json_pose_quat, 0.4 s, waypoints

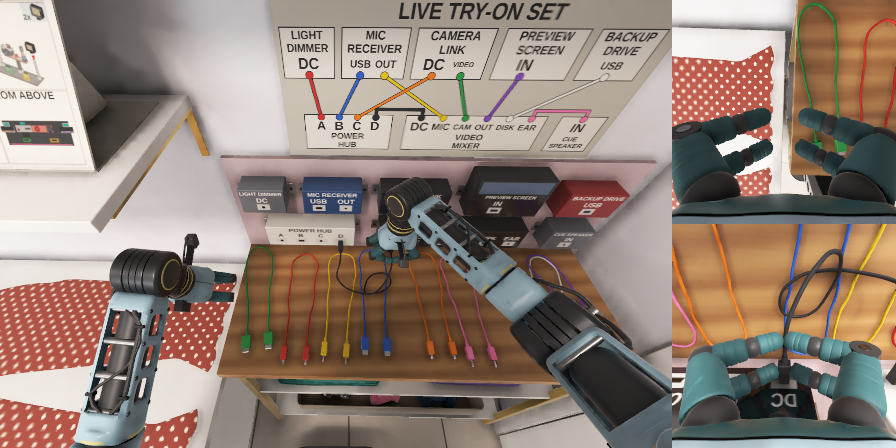R 550 -136 68, 8 0 -100, -1 100 0, 0, tips 19 -8 107, 19 8 108, -19 13 108, -19 -13 108. L 436 271 107, 37 0 -93, 0 -100 0, 22, tips 19 20 108, 19 -19 108, -19 -19 108, -19 19 108. Base. Head 0 49. Camera 132 0 671, 66 0 -75, 0 -100 0
{"right": {"position": [0.550, -0.136, 0.068], "rotation": [0.041, -0.005, 0.999, 0.002], "gripper": 0.000, "thumb": [0.019, -0.008, 0.107], "index": [0.019, 0.008, 0.108], "middle": [-0.019, 0.013, 0.108], "ring": [-0.019, -0.013, 0.108]}, "left": {"position": [0.436, 0.271, 0.107], "rotation": [0.001, -0.982, -0.001, -0.189], "gripper": 0.022, "thumb": [0.019, 0.020, 0.108], "index": [0.019, -0.019, 0.108], "middle": [-0.019, -0.019, 0.108], "ring": [-0.019, 0.019, 0.108]}, "base": [0.000, 0.000, 0.000], "head": [0.001, 0.848]}

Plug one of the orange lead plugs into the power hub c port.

{"right": {"position": [0.530, -0.136, 0.095], "rotation": [0.042, -0.005, 0.999, 0.002], "gripper": 0.025, "thumb": [0.019, -0.021, 0.109], "index": [0.019, 0.020, 0.109], "middle": [-0.019, 0.022, 0.109], "ring": [-0.019, -0.020, 0.109]}, "left": {"position": [0.437, 0.271, 0.107], "rotation": [0.001, -0.983, -0.001, -0.183], "gripper": 0.023, "thumb": [0.019, 0.021, 0.109]}, "base": [0.001, 0.000, 0.000]}
